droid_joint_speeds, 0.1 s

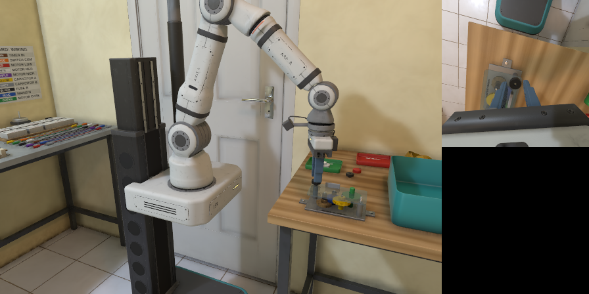R joints -3 12 124 1 45 163, 463 23 897, -1 1 -100, -33 94 1, 31. Torso joints 405. Base. Camera 593 -821 1236, -44 85 -29, 89 45 -2

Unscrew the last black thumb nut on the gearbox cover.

[0.01, 0.06, 0.03, 0.02, -0.08, 0.09, 0.72, 0.001, 0.000, 0.000, 0.00]
